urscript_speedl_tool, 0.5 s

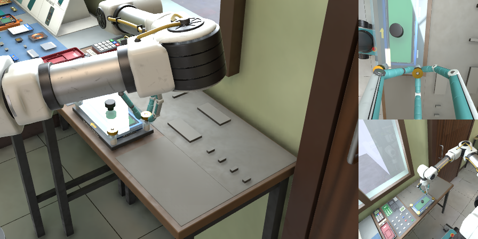R -79 724 1010, 0 100 0, 99 0 16, 22, tips 0 -18 199, 14 7 199, -16 8 199. Base. Camera 782, 0 59 81, 100 -1 0

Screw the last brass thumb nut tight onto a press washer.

speedl(in_tool([-0.001, 0.000, -0.001, -0.01, 0.01, 0.49]), a=5)
rq_move(226)
set_thumb([0.000, -0.025, 0.006])
set_index([0.021, 0.015, 0.007])
set_middle([-0.021, 0.018, 0.007])
set_base([0.000, 0.000, 0.000])
